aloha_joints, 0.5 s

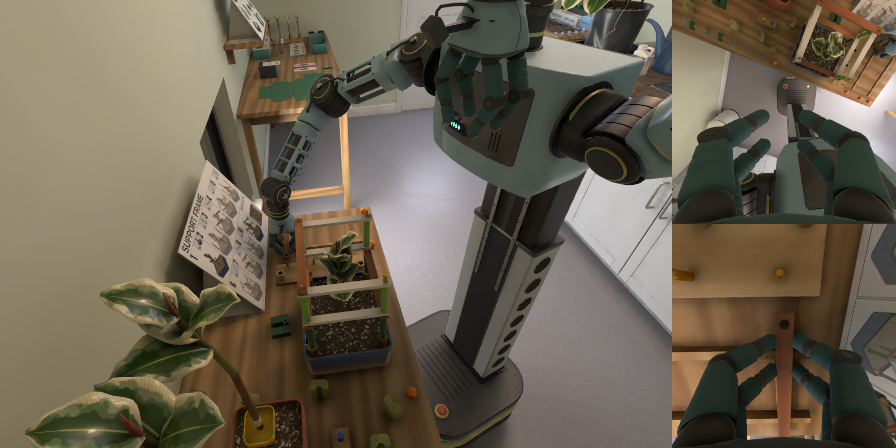R joints 53 52 -98 68 -99 48 -139, 442 -381 25, 1 1 -100, 94 -35 0, 12, tips 19 -13 130, 19 14 130, -19 14 130, -19 -14 130. L joints 154 45 -102 115 -35 102 -19, 284 138 624, 0 0 -100, 0 -100 0, 30, tips 19 23 131, 19 -23 131, -19 -23 131, -19 23 131. Torso joints 821. Base. Camera 634 466 834, -31 -70 -65, -89 45 -6
[2.682, 0.782, -1.783, 2.002, -0.619, 1.784, -0.331, 0.27, 0.019, 0.023, 0.131, 0.019, -0.023, 0.131, -0.019, -0.023, 0.131, -0.019, 0.023, 0.131, 0.932, 0.908, -1.702, 1.180, -1.732, 0.831, -2.428, 0.10, 0.019, -0.013, 0.130, 0.019, 0.014, 0.130, -0.019, 0.014, 0.130, -0.019, -0.014, 0.130, 0.821, 0.000, 0.000, 0.000]

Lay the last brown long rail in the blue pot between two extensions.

[2.683, 0.783, -1.783, 2.002, -0.619, 1.784, -0.331, 0.27, 0.019, 0.023, 0.130, 0.019, -0.023, 0.132, -0.019, -0.023, 0.132, -0.019, 0.023, 0.131, 1.051, 1.097, -1.690, 1.527, -1.816, 0.978, -2.268, 0.00, 0.019, 0.005, 0.121, 0.019, -0.015, 0.115, -0.019, -0.014, 0.115, -0.019, 0.014, 0.114, 0.821, 0.000, 0.000, 0.000]
